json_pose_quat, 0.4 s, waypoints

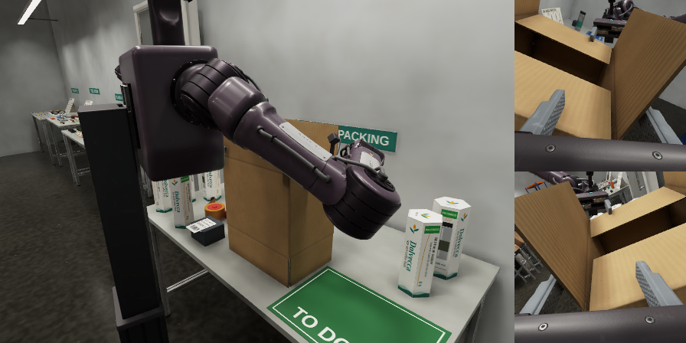R 388 12 438, -24 96 -15, 93 18 -32, 79. L 316 308 437, 24 -96 -17, -91 -28 32, 79. Base. Camera -127 -744 725, 44 84 -32, 88 -47 -3
{"right": {"position": [0.388, 0.012, 0.438], "rotation": [0.572, -0.561, -0.512, -0.310], "gripper": 0.079}, "left": {"position": [0.316, 0.308, 0.437], "rotation": [0.476, 0.670, -0.367, 0.436], "gripper": 0.079}, "base": [0.000, 0.000, 0.000]}

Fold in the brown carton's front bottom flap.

{"right": {"position": [0.410, 0.018, 0.445], "rotation": [0.633, -0.693, -0.322, -0.125], "gripper": 0.064}, "left": {"position": [0.338, 0.312, 0.445], "rotation": [0.579, 0.755, -0.149, 0.270], "gripper": 0.063}}
